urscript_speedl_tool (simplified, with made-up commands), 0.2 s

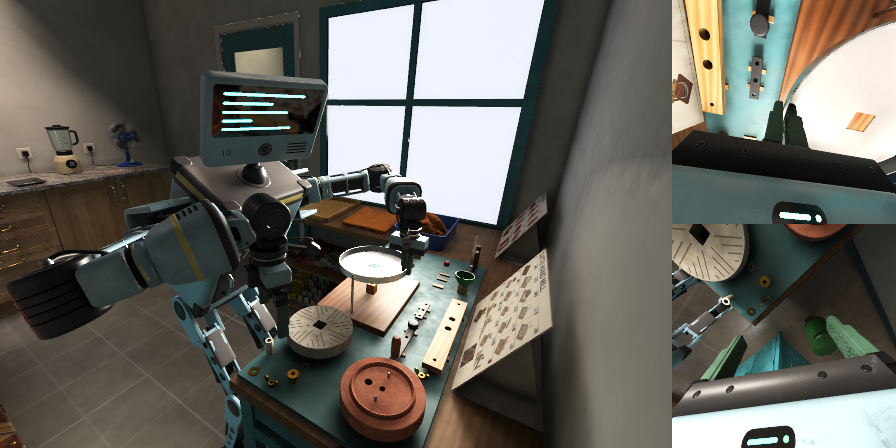R -122 387 512, 0 100 0, 49 0 -87, 110. L 236 489 875, 2 100 -1, -84 2 54, 5. Base. Camera 651, 0 35 94, 100 -1 0

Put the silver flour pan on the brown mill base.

right: speedl(in_tool([0.000, 0.000, 0.000, 0.00, 0.00, 0.00]), a=5)
right: rq_move(0)
left: speedl(in_tool([0.000, 0.001, 0.193, 0.00, 0.00, 0.00]), a=5)
left: rq_move(255)
set_base([0.000, 0.000, 0.00])
